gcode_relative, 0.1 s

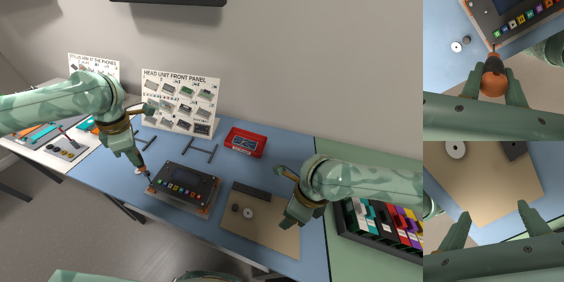R 318 -207 97, -1 -1 -100, 83 -56 -1, 73. L 395 263 211, 0 -1 -100, -85 -52 0, 31. Base. Camera 139 8 573, 69 7 -72, 10 -100 0

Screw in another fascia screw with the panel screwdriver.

T2 G91 G1 X0.1 Y-0.1 Z2.0 A0.0 B0.0 C1.1 S0.0
